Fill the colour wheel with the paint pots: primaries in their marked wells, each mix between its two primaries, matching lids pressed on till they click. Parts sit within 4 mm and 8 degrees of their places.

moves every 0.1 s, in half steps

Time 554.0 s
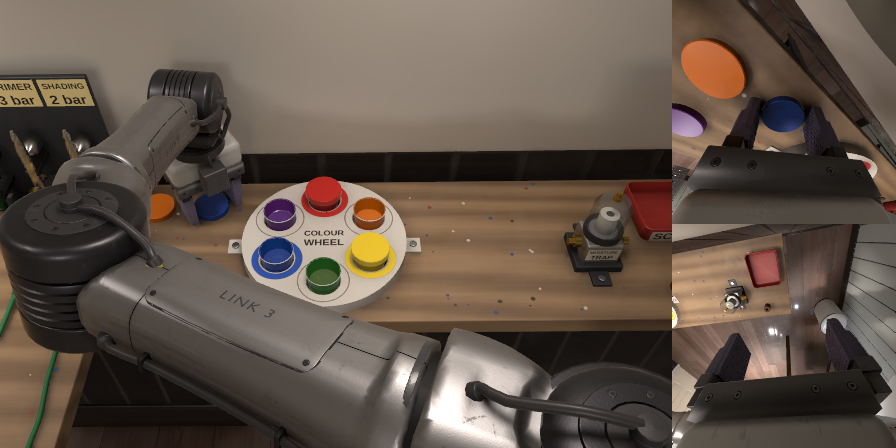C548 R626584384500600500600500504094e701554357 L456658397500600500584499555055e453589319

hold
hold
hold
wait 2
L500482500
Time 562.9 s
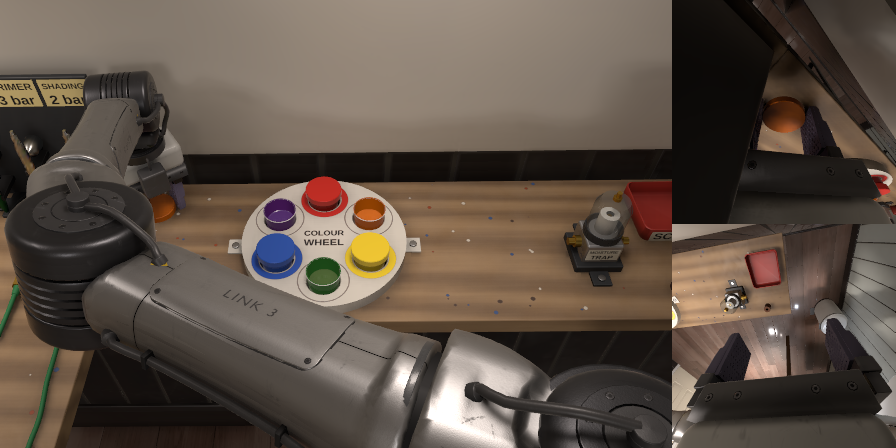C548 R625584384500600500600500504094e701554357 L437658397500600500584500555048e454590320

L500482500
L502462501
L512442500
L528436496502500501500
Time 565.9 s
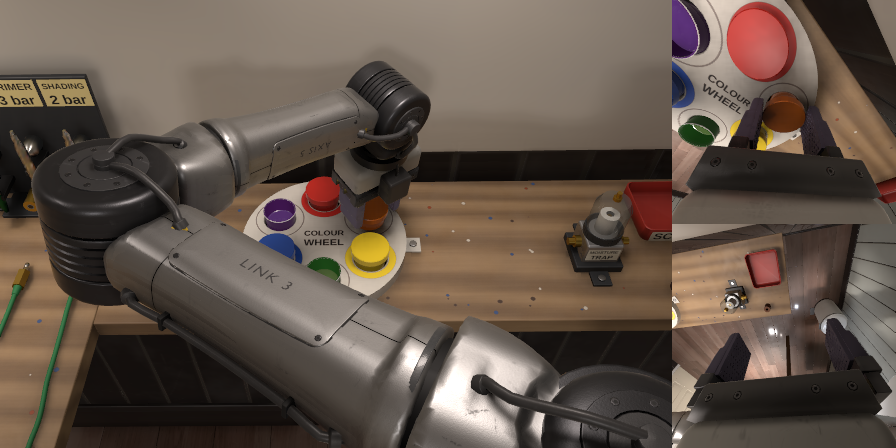C548 R625584384500600500600500504094e701554357 L511650388494599509584500555048e458586327

hold
hold
hold
hold
hold
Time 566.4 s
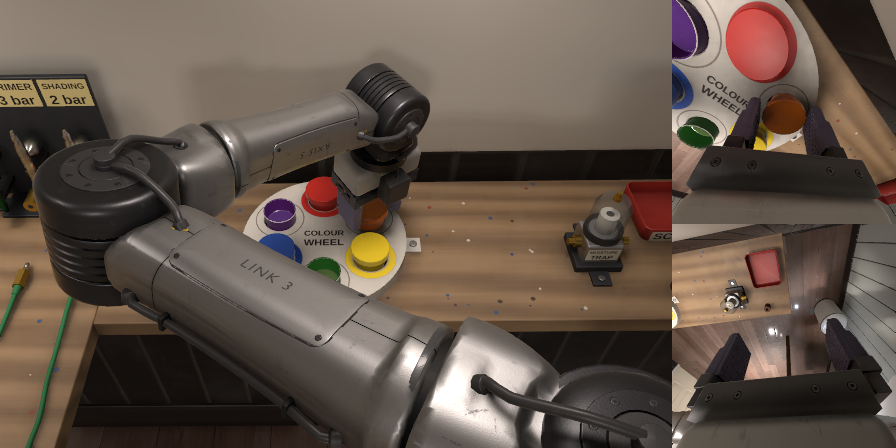C548 R625584384500600500600500504094e701554357 L511650388494599509584500555054e458586327

L500482500491500492500
L500466500482500487478
L500470500485500491500
hold
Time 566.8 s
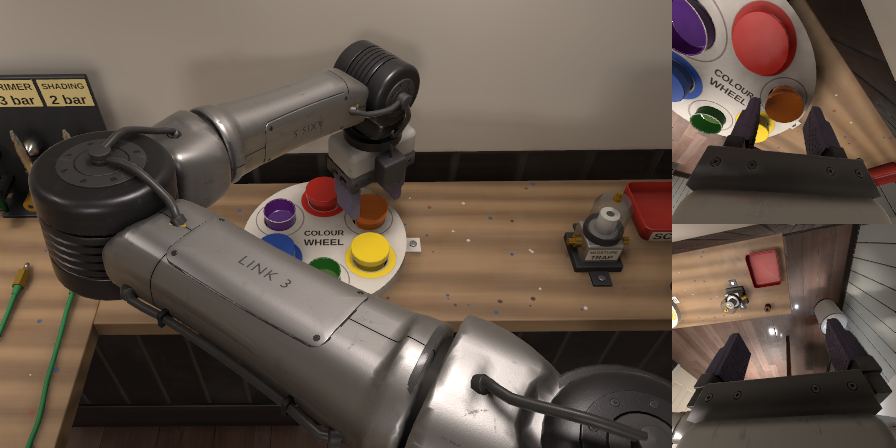C548 R625584385500600500600500504094e701554357 L511645388500600500584500555051e458585327

L501500498498500499500
hold
hold
hold
hold
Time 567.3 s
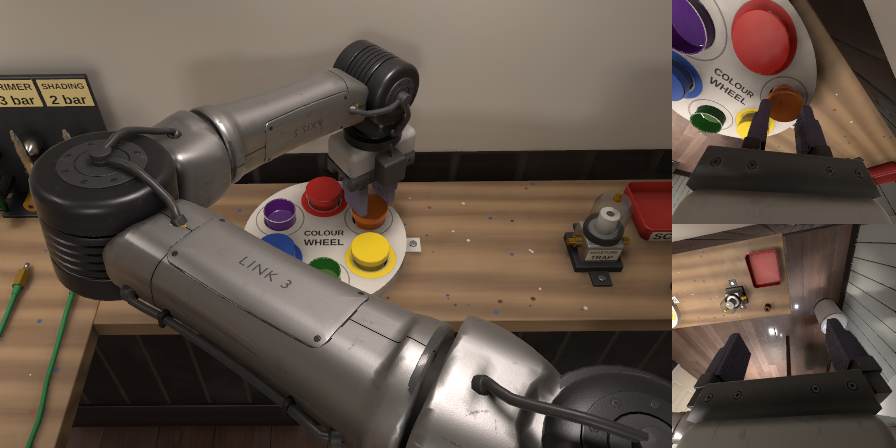C548 R625584384500600500600500504094e701554357 L511645388500600500584500555032e458585327

L500514500
L500528500
L501536498
L502534497
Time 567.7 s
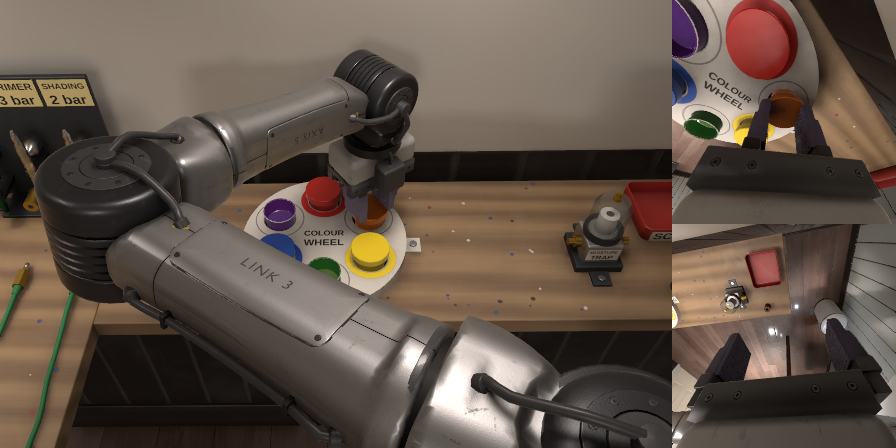C548 R625584384500600500600500504094e701554357 L511648388500600500584500555032e458586327

L500534496
hold
hold
hold
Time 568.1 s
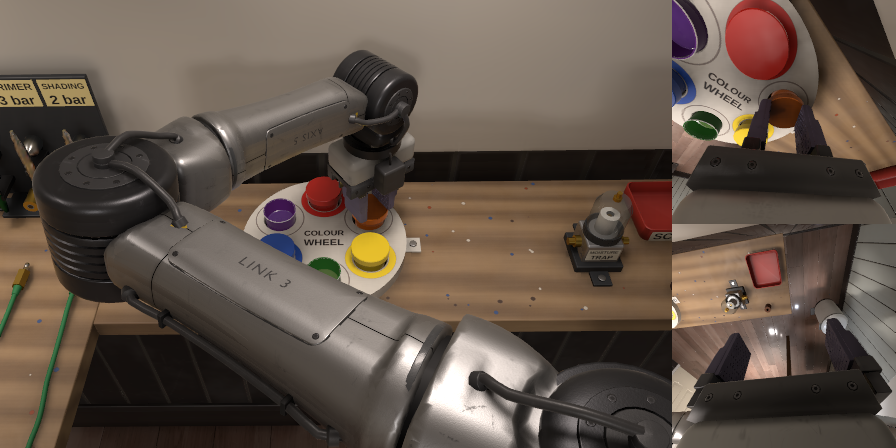C548 R625584385500600500600500504094e701554357 L511648388500600500584500555032e458586327

L496506495e500494500
L488482493499502502524
L464472482500502500500
L440474472500502500500
